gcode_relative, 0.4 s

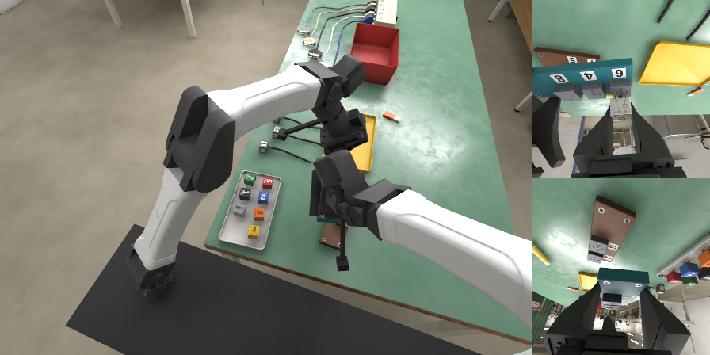R 349 -21 107, 60 16 -78, -27 96 -2, 62. L 477 -2 153, 14 -56 -81, 97 25 -1, 27. Camera 20 24 693, 51 19 -84, 34 -94 0

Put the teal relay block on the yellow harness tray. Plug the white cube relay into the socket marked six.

T1 G91 G1 X0.0 Y0.0 Z0.0 A0.0 B0.0 C0.0 S51.6
T2 G91 G1 X1.6 Y1.7 Z0.9 A0.3 B-0.8 C0.3 S17.0
